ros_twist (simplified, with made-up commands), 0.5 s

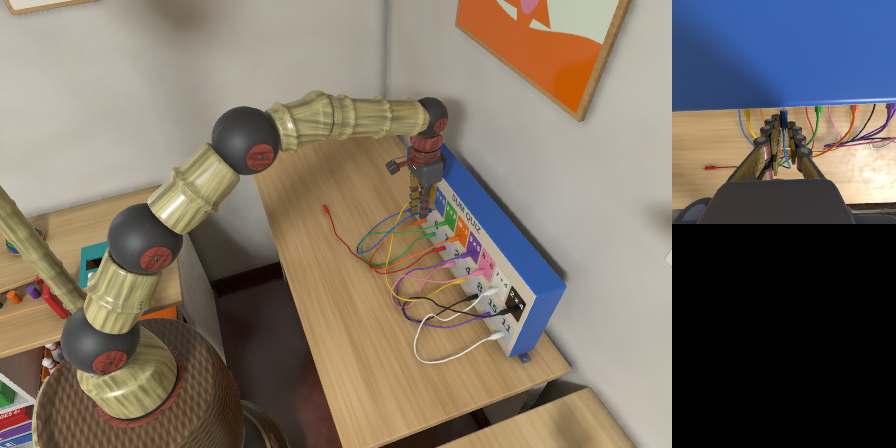R 788 57 163, 3 0 -100, -17 -99 0, 11. Camera 242 -584 989, 29 62 -72, 88 -48 -6

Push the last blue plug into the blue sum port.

twist: {linear: {x: 0.010, y: -0.003, z: 0.001}, angular: {x: 0.00, y: 0.00, z: 0.08}}
gripper: {position: 0.000}
